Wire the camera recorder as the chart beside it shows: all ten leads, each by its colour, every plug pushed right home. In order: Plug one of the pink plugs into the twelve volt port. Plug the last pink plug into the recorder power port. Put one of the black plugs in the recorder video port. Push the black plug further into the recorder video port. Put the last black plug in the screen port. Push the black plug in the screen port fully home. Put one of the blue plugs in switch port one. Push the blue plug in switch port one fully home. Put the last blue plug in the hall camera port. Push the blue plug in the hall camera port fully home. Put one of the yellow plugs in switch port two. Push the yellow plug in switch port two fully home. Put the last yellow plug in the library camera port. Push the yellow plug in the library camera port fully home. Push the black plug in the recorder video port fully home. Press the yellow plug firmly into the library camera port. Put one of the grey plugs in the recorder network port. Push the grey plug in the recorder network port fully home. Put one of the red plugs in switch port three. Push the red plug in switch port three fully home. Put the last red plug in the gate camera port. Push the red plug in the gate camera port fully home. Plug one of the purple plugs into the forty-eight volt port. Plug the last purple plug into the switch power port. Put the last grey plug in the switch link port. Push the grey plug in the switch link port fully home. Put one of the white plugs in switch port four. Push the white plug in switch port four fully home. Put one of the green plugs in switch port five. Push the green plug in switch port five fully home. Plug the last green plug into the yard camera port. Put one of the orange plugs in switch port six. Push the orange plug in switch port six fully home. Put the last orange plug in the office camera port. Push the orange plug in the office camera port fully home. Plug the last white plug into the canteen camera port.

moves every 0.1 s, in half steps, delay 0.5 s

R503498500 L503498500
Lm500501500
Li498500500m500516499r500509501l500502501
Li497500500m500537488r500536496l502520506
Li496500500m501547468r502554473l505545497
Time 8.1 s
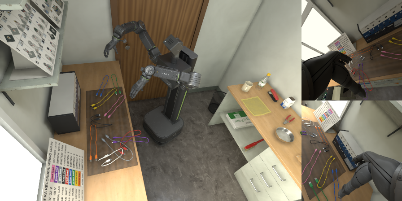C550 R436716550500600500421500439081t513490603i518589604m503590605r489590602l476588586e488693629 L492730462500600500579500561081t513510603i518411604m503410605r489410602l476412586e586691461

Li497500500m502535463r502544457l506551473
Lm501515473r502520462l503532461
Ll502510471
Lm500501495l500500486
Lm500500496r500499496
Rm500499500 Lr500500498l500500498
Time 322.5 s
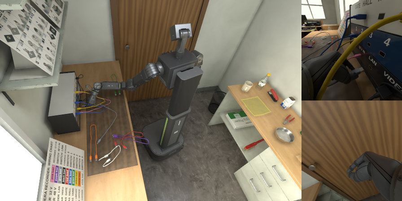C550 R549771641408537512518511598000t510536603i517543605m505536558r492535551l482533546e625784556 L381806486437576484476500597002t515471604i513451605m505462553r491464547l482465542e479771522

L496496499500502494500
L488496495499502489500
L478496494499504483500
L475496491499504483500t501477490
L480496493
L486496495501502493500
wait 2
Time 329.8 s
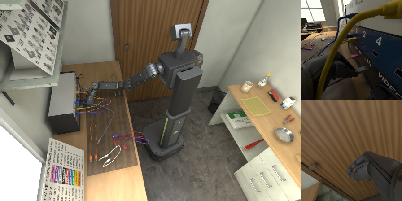C550 R549771641408537512518511598000t510537604i517543605m505536558r492535551l482533546e625784556 L378807485441579483476503597000t513466606i515457605m506463561r492467554l482467549e473768519

L483498501t500478492r500500498l500500498
L480498501m500500498r500500498
L480500501m500500498r500499498l500499498
L482502500m500500498
Lm500500498r500499499
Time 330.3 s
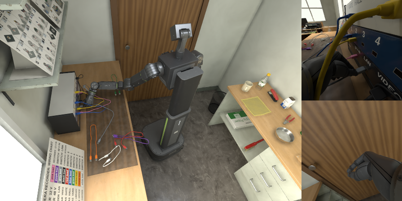C550 R550771641408537512518511598000t510537604i517543605m505536558r492535551l482533546e625784556 L377807485441579483476503597000t515465606i514457606m506463557r492467551l483467547e473768519

L481502497r500499499l500499499
hold
Rt501502499
Lr499499499
hold
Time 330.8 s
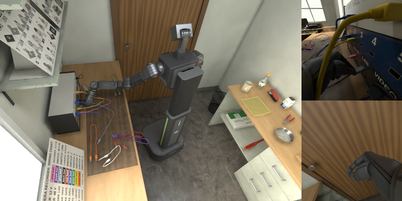C550 R550771641408537512518512598000t510537604i517543605m505536558r492535551l482533546e625784556 L376806486441579482475503597000t512462605i514455606m505462554r492466548l482466544e470766519

Lr500499499
L486502495
L488502492
L487504491
L485504489
Rt502503499 L485506492
L487502499
hold
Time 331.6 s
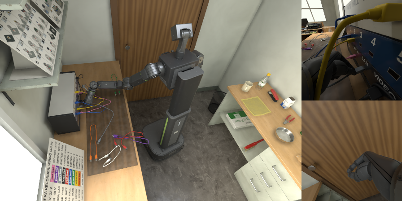C550 R550771641408537512518512598000t510536604i517543605m505536558r492535551l482533546e625784556 L376806486441579482475503597000t512461605i513454606m505461554r492464547l482465543e470766519

L486500498
L487500496
L486500495
hold
hold
